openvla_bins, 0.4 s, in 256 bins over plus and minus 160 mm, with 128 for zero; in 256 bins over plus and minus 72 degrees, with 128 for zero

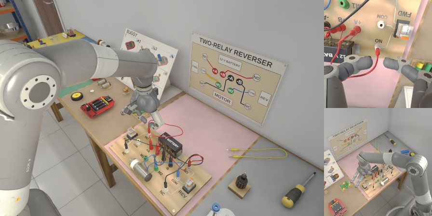R -58 67 865, 3 75 66, -74 -43 52, 19, tips 0 -22 158, 30 124 157, 0 20 160, -30 125 157. Base. Camera 1553, -3 -75 -66

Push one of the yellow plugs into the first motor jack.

128 87 92 128 128 128 32 128 128 128 128 128 128 128 128 128 128 128 128 128 128 128
